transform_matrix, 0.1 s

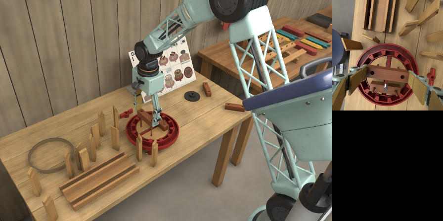R 748 22 176, 0 0 -100, 100 0 0, 111. Base. Camera -66 687 1096, 55 -53 -64, -66 -75 6
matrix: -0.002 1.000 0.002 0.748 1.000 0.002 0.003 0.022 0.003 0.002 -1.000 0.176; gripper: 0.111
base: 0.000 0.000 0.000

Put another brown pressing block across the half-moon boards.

matrix: -0.002 1.000 0.001 0.749 1.000 0.002 0.003 0.022 0.003 0.001 -1.000 0.174; gripper: 0.101
